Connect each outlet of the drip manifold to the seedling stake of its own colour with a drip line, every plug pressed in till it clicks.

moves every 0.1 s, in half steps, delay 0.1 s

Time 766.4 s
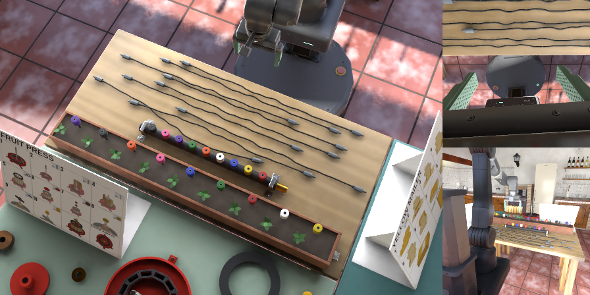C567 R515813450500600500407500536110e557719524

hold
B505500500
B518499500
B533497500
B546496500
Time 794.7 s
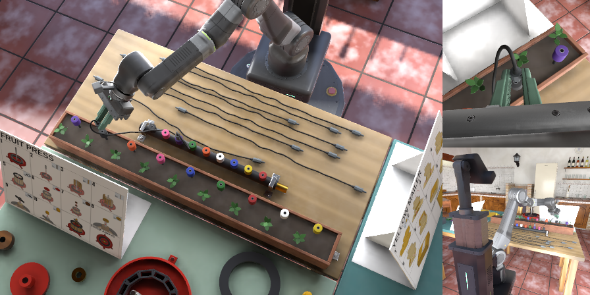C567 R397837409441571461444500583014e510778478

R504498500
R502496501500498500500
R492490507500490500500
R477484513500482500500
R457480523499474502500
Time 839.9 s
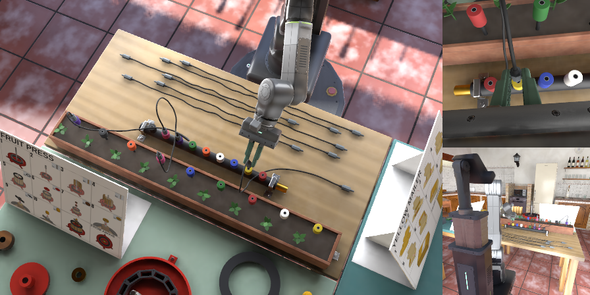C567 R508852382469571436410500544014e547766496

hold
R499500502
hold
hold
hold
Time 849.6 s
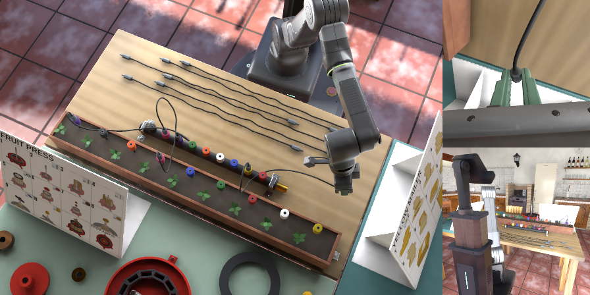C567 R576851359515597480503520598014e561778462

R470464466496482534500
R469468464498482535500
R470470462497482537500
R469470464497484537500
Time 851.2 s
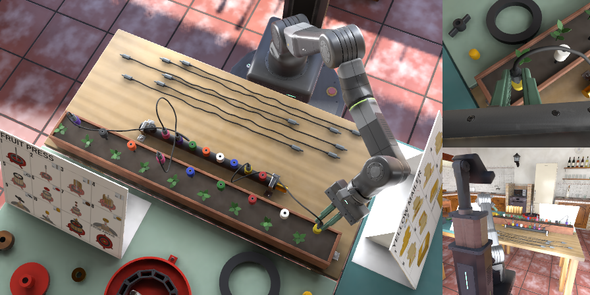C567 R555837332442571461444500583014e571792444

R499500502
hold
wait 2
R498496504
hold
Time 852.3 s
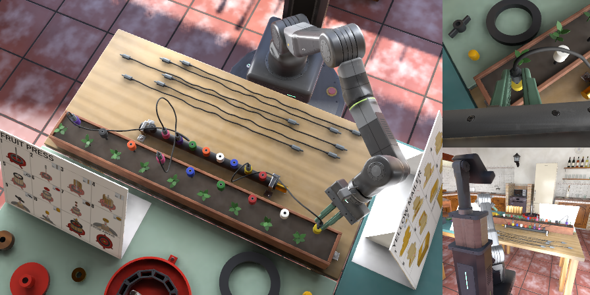C567 R555838332440569460444500583014e572791445

R498516504499500502500
R498520504
R499524502
R498532504
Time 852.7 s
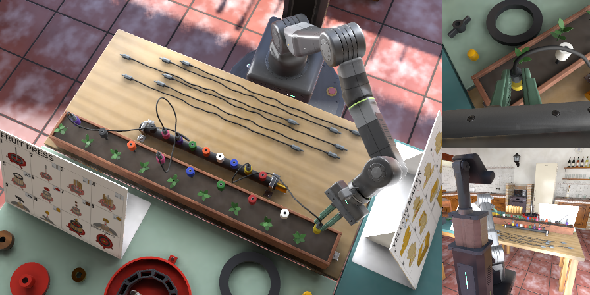C567 R555841332439568458444500583014e572791445

R498534504
R496534503
hold
R498520504
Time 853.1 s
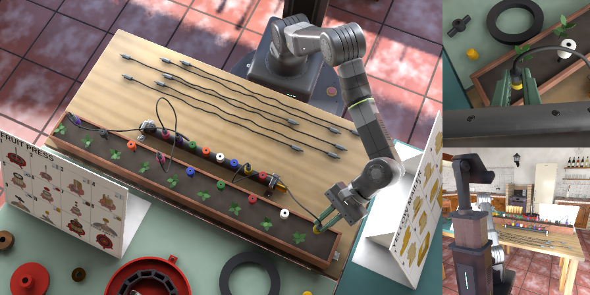C567 R555843332439566457443501582014e572791445

R498512504
R498502504
R496496503
R498494504
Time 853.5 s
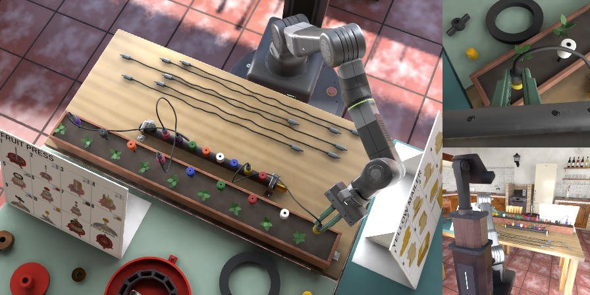C567 R555844332439568459444500583014e572792445

hold
hold
R498494504500500500510
hold
hold
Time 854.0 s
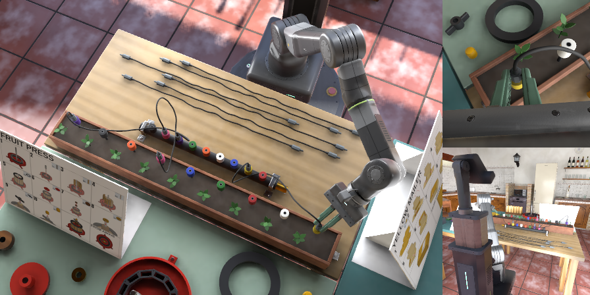C567 R555844332439568459444500583014e572792445

hold
R503494506
R512484511
R521464520499504493500
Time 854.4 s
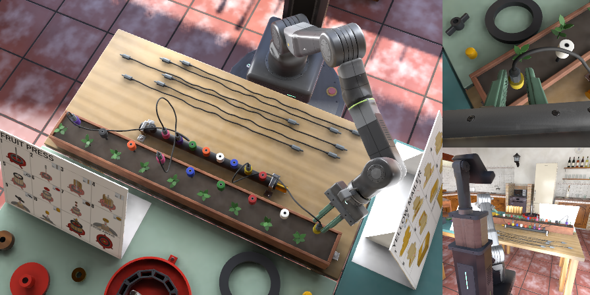C567 R555842333439568459444499583024e572791445

R528444528499508484500
R525430535501512476500
R514428543502514470500
R499436554503516468500
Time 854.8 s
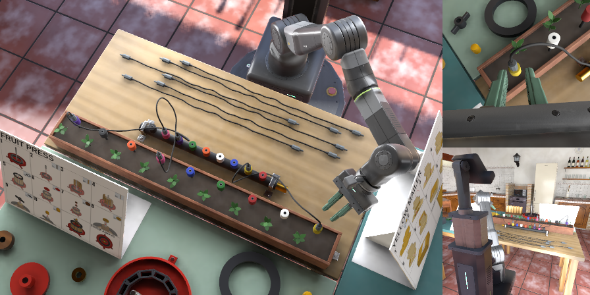C567 R561830339446576463450506586024e573789449

R487448568504516466500
R481462576502516465500
R477472580501516467500
R476482582503516468500
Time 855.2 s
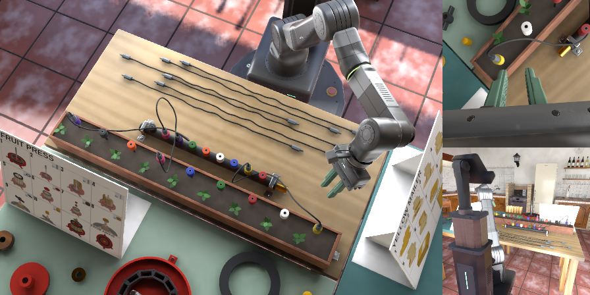C567 R558820353463588470463516592024e567781459

R477490583504516466500
R476496585502516465500
R476502585501516467500
R475508584503516468500
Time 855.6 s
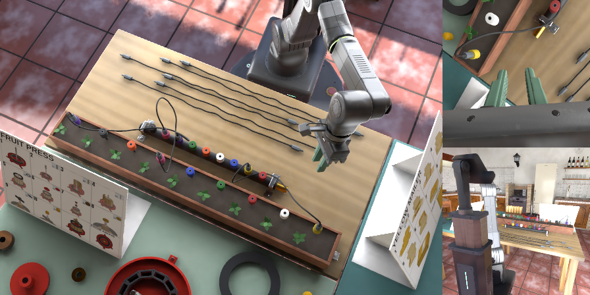C567 R552819373486596475481522596024e556771479

R476516582504516466500
R477524578504516466500
R479532575503516468500
R480544569503516468500
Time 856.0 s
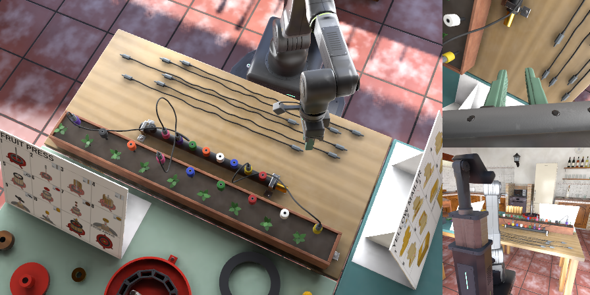C567 R547824389507597478498522597024e551767495

R481554562502516465500
R484562553502516465500
R490570542503516468500
R492576532503516468500
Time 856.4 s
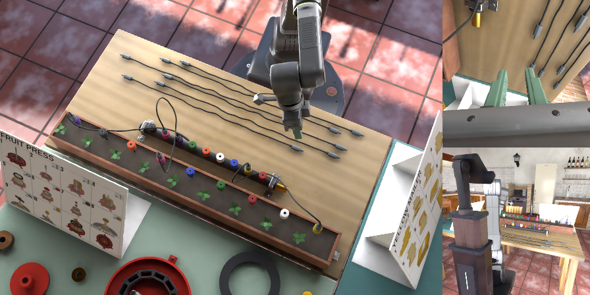C567 R544836400526594477514520597024e549766502

R493580526503516468500
R495582518503516468500
R501584512503516468500
R503578506501516467500
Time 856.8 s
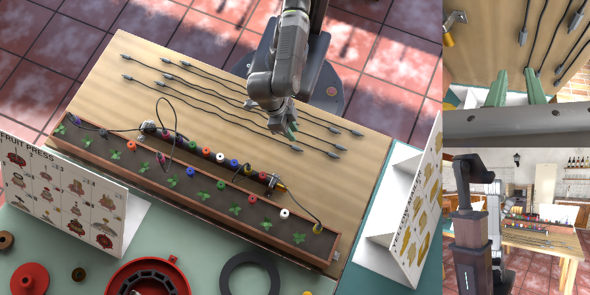C567 R543856405548584475531511594024e546766499

R505568503501516467500
R504552500502514470500
R504534497503510477500
R503518499501506485500
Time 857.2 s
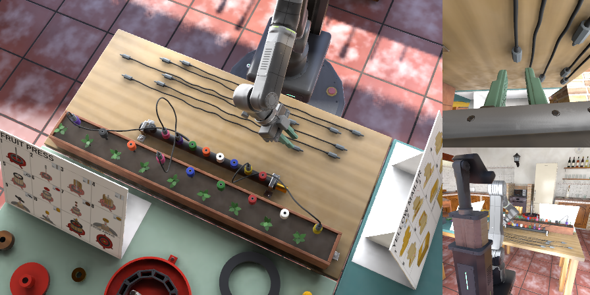C567 R544867405561573471541502591024e543768491

R503506499
R502500501
hold
hold
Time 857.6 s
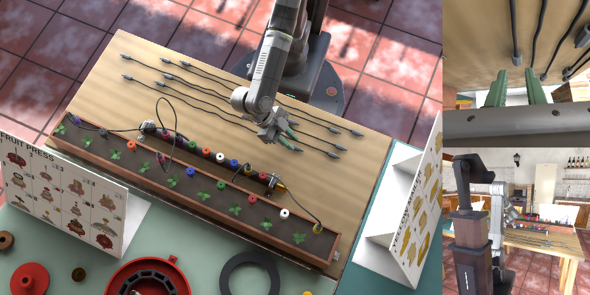C567 R545869405564571470543500590024e541768488

R499500502500502500500
R502502501
R507514499
R513528496
R511530497
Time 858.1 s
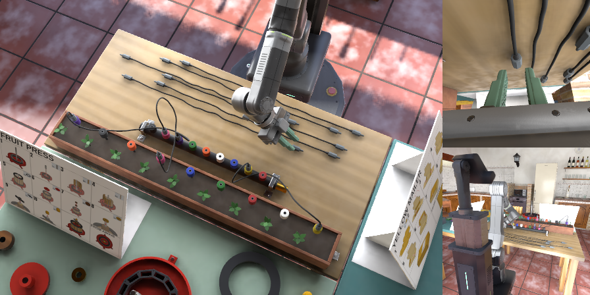C567 R546871404564571469544500590024e541768487

R505524498
R503514499
R502508501
hold
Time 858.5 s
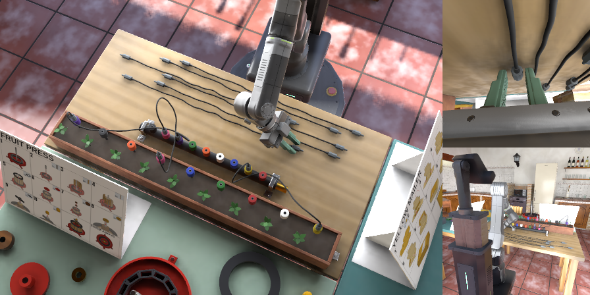C567 R547876404564571469544500590024e540770483

hold
R500498500500500500476
hold
hold
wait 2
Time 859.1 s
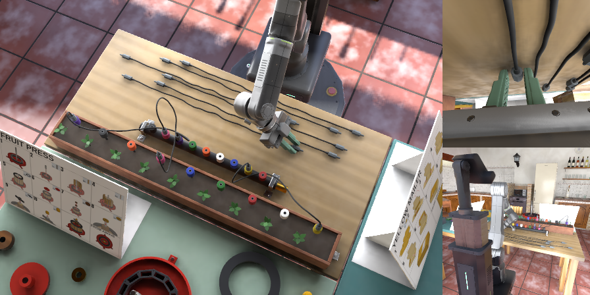C567 R547876404564571469544500590015e540770483

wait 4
R502500501
R502502501
hold
R502502501
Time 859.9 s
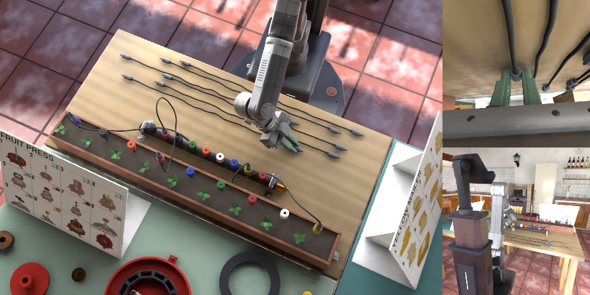C567 R547876404564571469544500590014e540770483

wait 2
R502486501498494508500
R502466501495486518500
R500438500492482525500
R497420501490480528500
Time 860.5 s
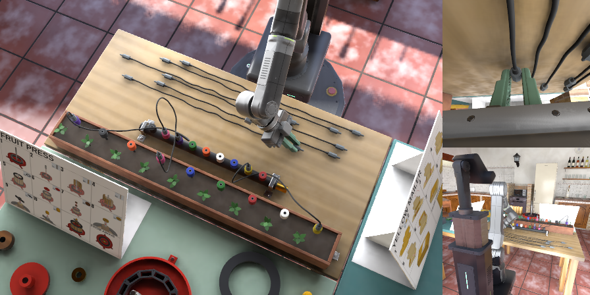C567 R547872403561574471539504592014e542769486

R493410501489478530500
R490408502489476530500
R484410501489476530500
R479412501489478530500
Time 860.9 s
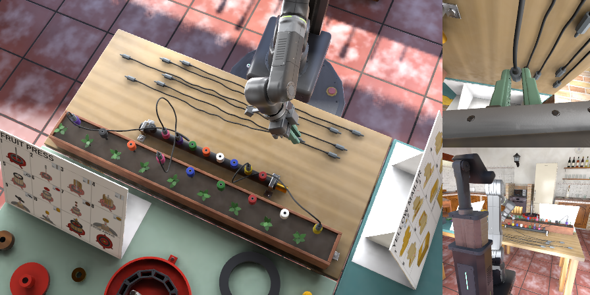C567 R546854403548584473521518596014e547766499

R471414499492478529500
R463418497492478529500
R453424496489478530500
R443432497489478530500
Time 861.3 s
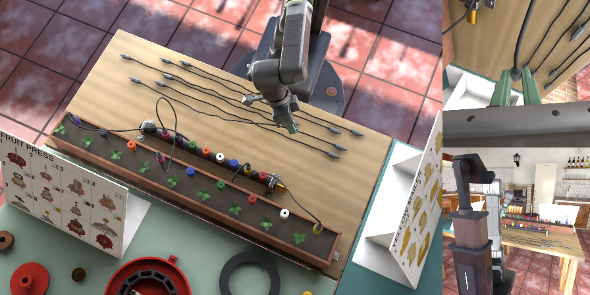C567 R538833403531591473497529596014e548765507

R432444496489478530500
R422454494491478531500
R415466494491478531500
R413478493489476530500
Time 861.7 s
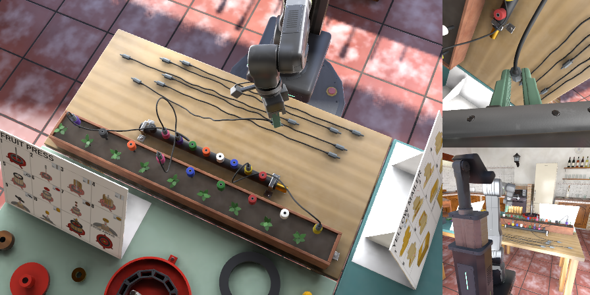C567 R523822402514594470474533591014e548765506

R411488494489478530500
R409496493491478531500
R409504493491478531500
R412514493488478532500
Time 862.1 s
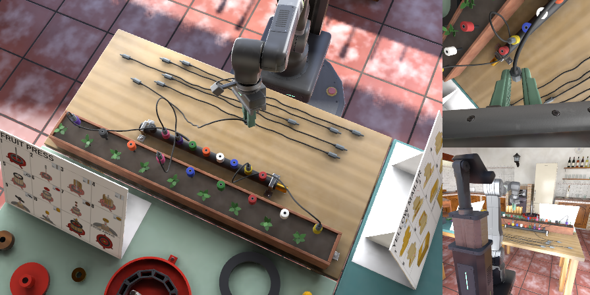C567 R506820400501593464454532583014e547766504

R415526494488478532500
R419538496489478530500
R429554495489478530500
R441566496489478530500
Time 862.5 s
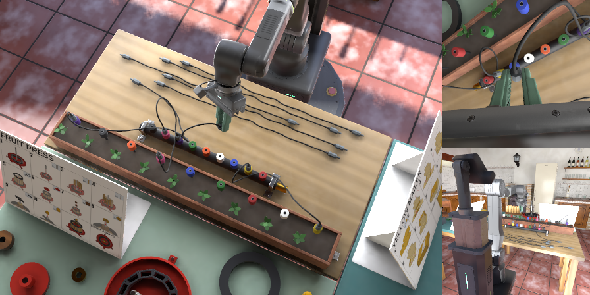C567 R487825399487589456434526571014e545766502

R458578499490478533500
R471584499490478533500
R485580499489478530500
R493570501490478528500
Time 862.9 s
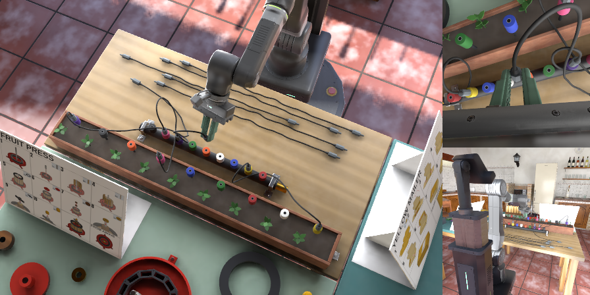C567 R477841398475580446419513557014e544766501

R498550504492482525500
R501530503493488519500
R502512501495494509500
hold
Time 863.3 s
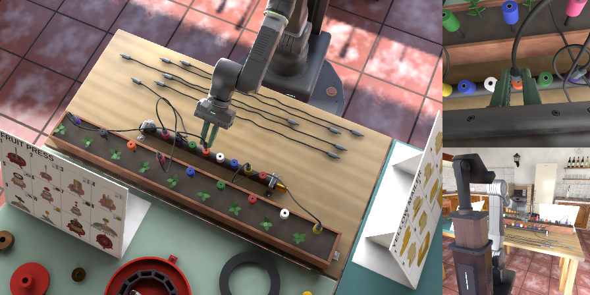C567 R476853398469571437410500544014e543766499

hold
R502500501500500500500
hold
hold
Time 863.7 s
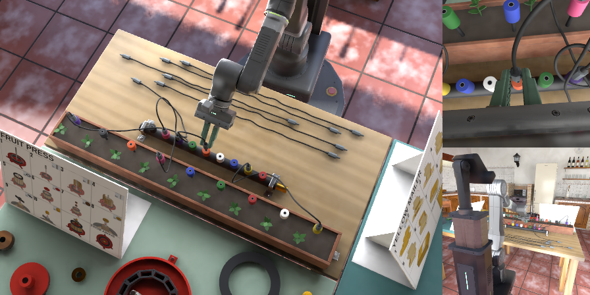C567 R476853398469571436410500544014e543766499

R499504502499500502500
R499512502497500501500
R499516502
R500518500
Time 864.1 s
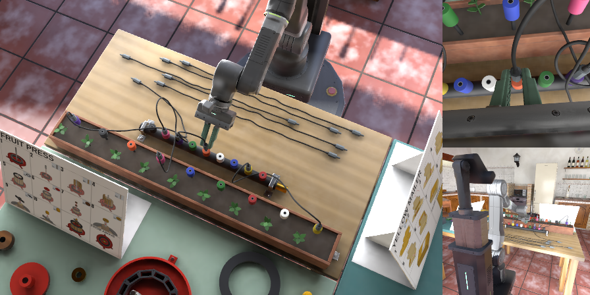C567 R476855398469570436410500544014e543766499

R500520500
R500524500
R502532501
R502534501
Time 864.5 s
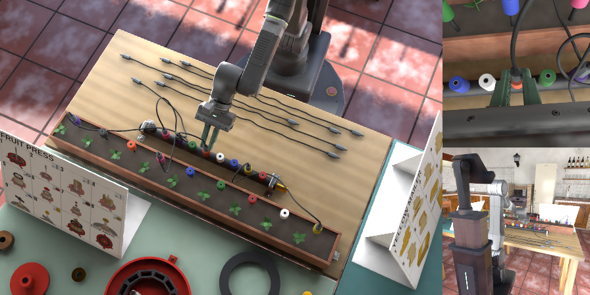C567 R476857398468568434410500544014e542767497

R500536500
hold
R501520503506500497500
R501514503
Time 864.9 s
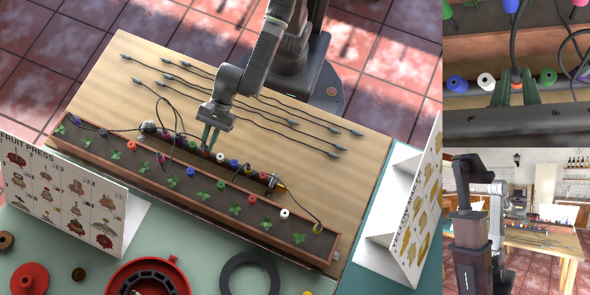C567 R476859398468567433410500544014e541767496

R501504503
R501496503
hold
hold
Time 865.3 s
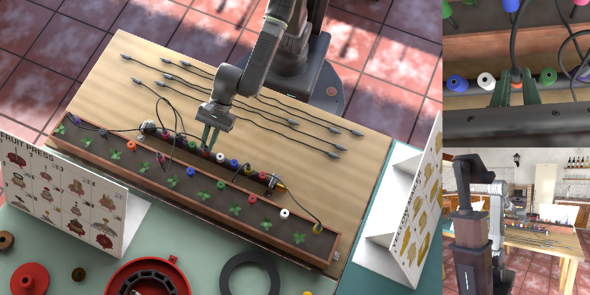C567 R476859398469569435410500543014e542767497

R501494503500500500510
hold
hold
R501498503
